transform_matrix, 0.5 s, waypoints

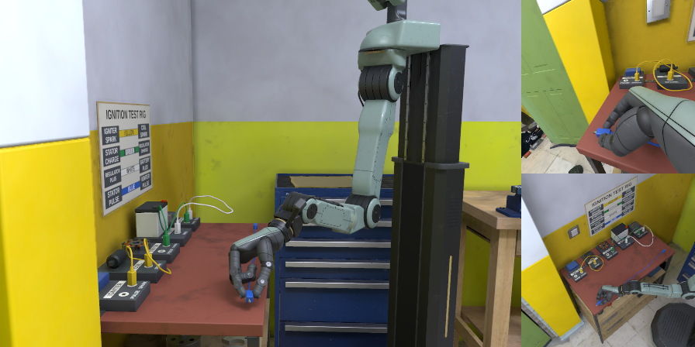R 633 351 36, 25 68 -69, 95 -32 3, 1, tips 20 41 148, 21 70 150, 8 52 83, -13 49 74. Base. Camera 900 1191 413, -33 -94 -14, -94 33 0
matrix: 0.201 0.948 0.246 0.633 0.659 -0.317 0.682 0.351 0.724 0.025 -0.689 0.036; gripper: 0.001; thumb: 0.020 0.041 0.148; index: 0.021 0.070 0.150; middle: 0.008 0.052 0.083; ring: -0.013 0.049 0.074
base: 0.000 0.000 0.000

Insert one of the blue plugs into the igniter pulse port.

matrix: 0.038 0.975 0.217 0.664 0.853 -0.145 0.501 0.341 0.521 0.166 -0.838 0.084; gripper: 0.000; thumb: 0.020 0.051 0.146; index: 0.022 0.060 0.147; middle: 0.008 0.052 0.076; ring: -0.013 0.050 0.069
